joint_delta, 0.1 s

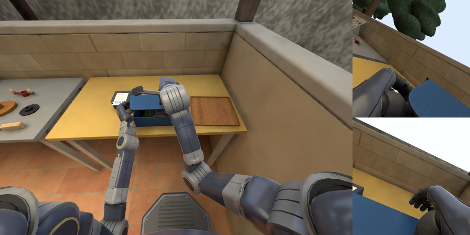R joints -42 42 7 105 -27 -86 29, 535 46 233, 40 24 -88, 91 -8 40, 67, tips 15 6 124, 21 88 125, 4 88 125, -13 88 122, -27 90 109. L joints -2 0 -3 104 -57 -23 124, 581 208 143, 91 -36 -19, -40 -87 -28, 0, tips 16 -41 124, 20 -58 127, 4 -54 124, -12 -47 121, -27 -51 109. Torso joints 505. Base. Head -2 50. Camera 109 -2 582, 64 -3 -77, -4 -100 0

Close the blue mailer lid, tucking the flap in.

R502544488431504491475501t500499500i500500500m500500500r500500500l500500500 L501499501495520506478499t498486495i500517494m500506497r500500499l500500499 B500500500 E499500
